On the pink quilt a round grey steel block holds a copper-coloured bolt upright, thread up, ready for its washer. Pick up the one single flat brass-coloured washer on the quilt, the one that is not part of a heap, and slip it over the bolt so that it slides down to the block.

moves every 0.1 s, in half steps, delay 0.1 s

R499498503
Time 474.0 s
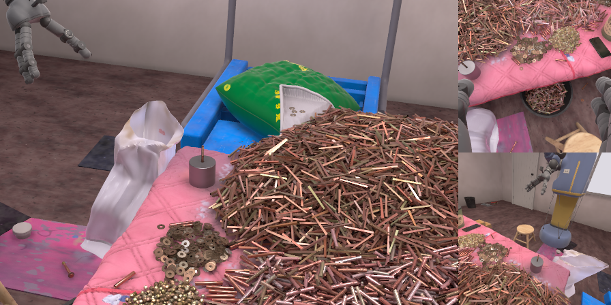C529 R395647622556575465446501416152t500408677i515590678m485590678e343507577

hold
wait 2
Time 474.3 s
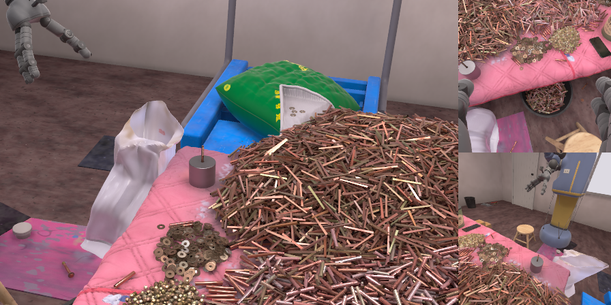C529 R395647622556575465446501416152t500408677i515590678m485590678e343507577

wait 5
R501500502t500501500i500499500m500499500
R518500496505500502500t500509500i500491500m500491500
R537504490513498506500t500512500i500488500m500488500
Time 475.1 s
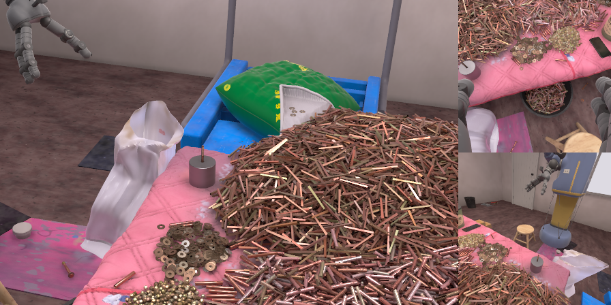C529 R396647622556576465446501416152t500409677i515589678m485589678e343507577

R557512482518498511500t500511500i500489500m500489500
R573524477521498512500t500509499i500490499m500490499e453560389
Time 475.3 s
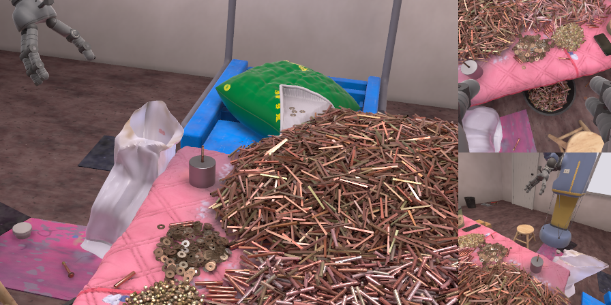C529 R400648621553579470446504416140t500418677i515580679m485580679e340509570

R585542475524498513500t500507500i500489500m500489500e462570401
R586556475523496511500t500506500i500489500m500489500e473578416
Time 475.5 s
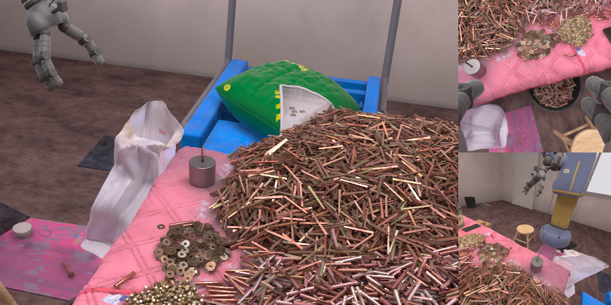C529 R409651618549584476446507416129t500423677i515574678m485574678e337514560

R585568475520496510500t500506500i500489500m500489500e487580439
R579576477518498509500t500507500i500489500m500489500
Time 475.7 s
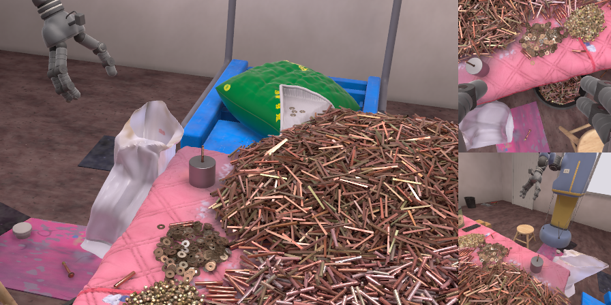C529 R418658616546587483447511416119t500427677i515568678m485568678e335521554

R571582480513500508500t500507500i500489500m500489500
R567584481511500509500t500508500i500489500m500489500
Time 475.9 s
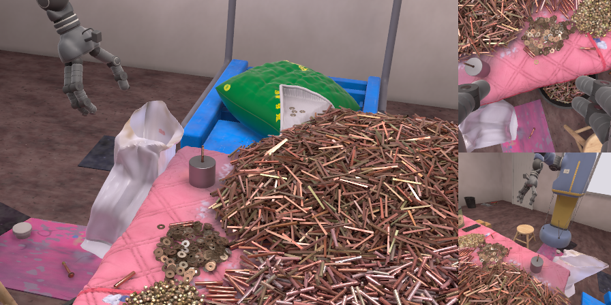C529 R426667613542590488446514417108t500431677i515561678m485561678e336529551

R562584483511500507500t500508500i500488500m500488500e521572493
R556584485509500508500t500509499i500488497m500488497
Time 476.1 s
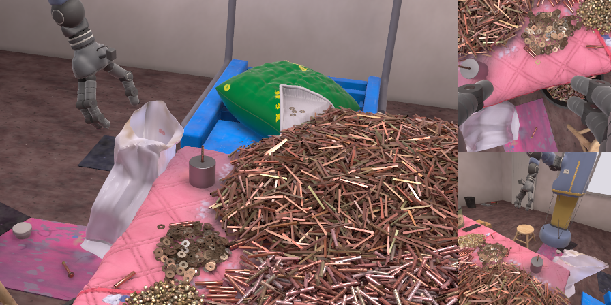C529 R433676611538592491446515417097t500435677i515555678m485555678e339537550

R550584487507500508500t500509500i500488492m500488492e522586497
R547582488504500507500t500509500i500488486m500488486e519602493
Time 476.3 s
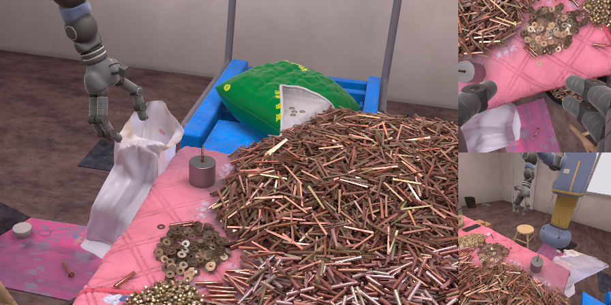C529 R438685610535593494445515418084t500440677i515547677m485547677e342543551

R542582488504502507500t500509500i500488485m500488485e520588504
R539576491504502507500t500511495i500489489m500489489
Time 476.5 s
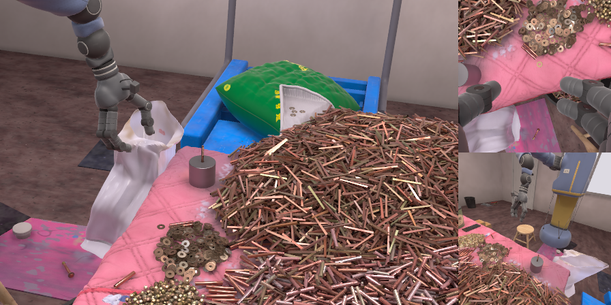C529 R443694608532595495444515418070t500446677i515539668m485539668e345553552

R537570491503500509500t500512490i500490495m500490495
R533568493503500509500t500512485i500492498m500492498e522572520
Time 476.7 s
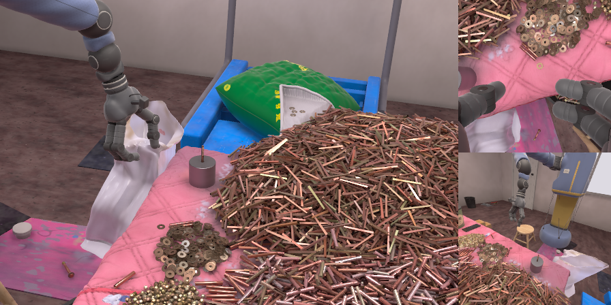C529 R447702607529596497443514419057t500453675i515532661m485532661e348560554

R532566493501502510500t500512486e519584519
R525564493501502510500t500510491
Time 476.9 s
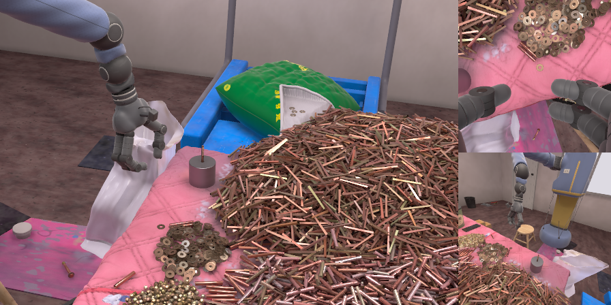C529 R451709606525597498442513419044t500461665i515527660m485527660e351566557

R524558496501502510500t500508496
R523552494501502508500t500506499i500499500m500499500
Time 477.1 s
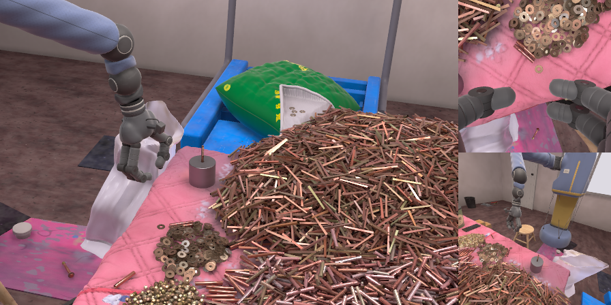C529 R453716605521598498442511420036t500467659i515526660m485526660e354574560

R520550495501502508500t500505500
R518548496501500510500t500501500i500496499m500496499
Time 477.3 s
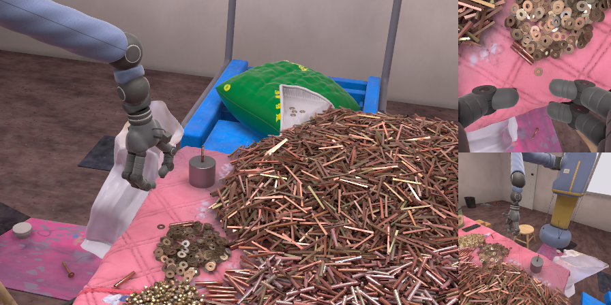C529 R456722604517599499441509420032t500471658i515525660m485525660e356579565

R516544497499500511500t500502500i500499500m500499500
R516538499499500511500
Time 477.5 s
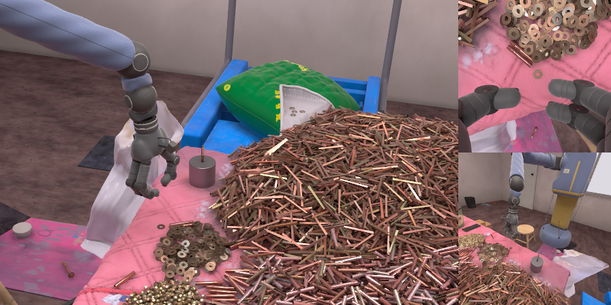C529 R458727604513599500440507420029t500472659i515524660m485524660e359583570

R512534498499502511500i500502500m500502500
R510530499501502510500
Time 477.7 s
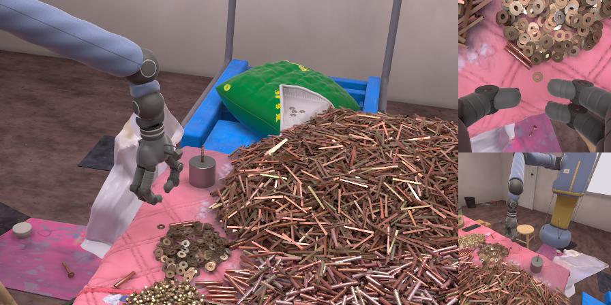C529 R459731603509600500440505420028t500473659i515524660m485524660e362587575

R508528499501500508500i500501500m500501500
R508522499499500509500
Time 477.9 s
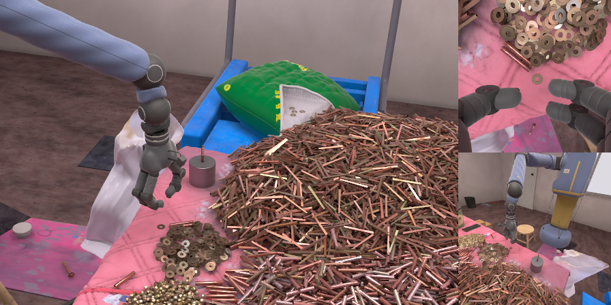C529 R460734603505600500439503421029t500473659i515525660m485525660e364591580

R506518498498500507500
R504514501499500504500
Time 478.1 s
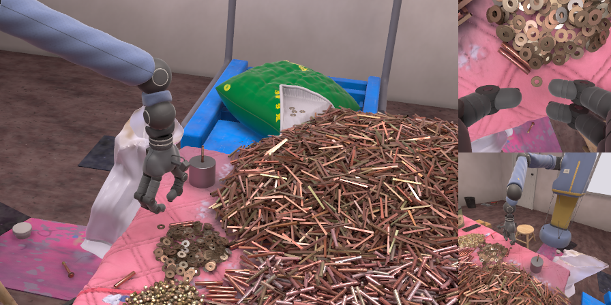C529 R461737603502600500439501421029t500473659i515525660m485525660e365594586

R502506499
hold
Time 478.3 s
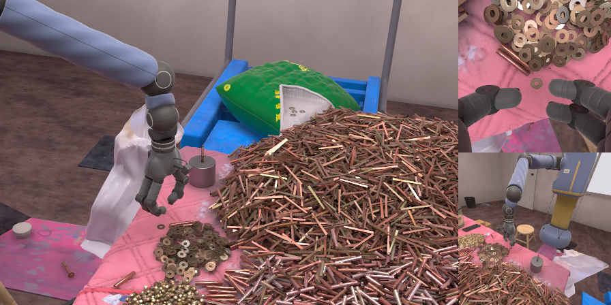C529 R462738603500600500439500421029t500473659i515525660m485525660e366596589

hold
hold
hold
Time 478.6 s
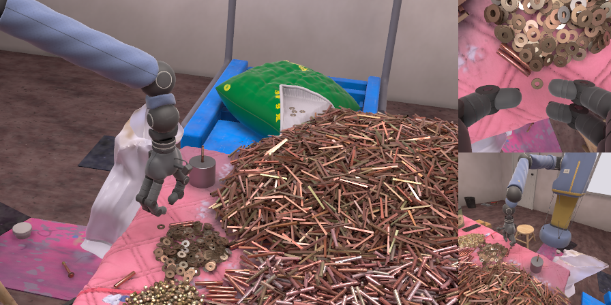C529 R462738603500600500439500421029t500473659i515525660m485525660e367597590

hold
R497496503
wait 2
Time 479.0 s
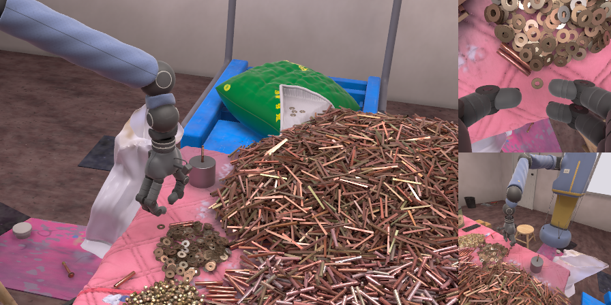C529 R461738603500600500439500421029t500473659i515525660m485525660e367596589

hold
R490510501
R482526502
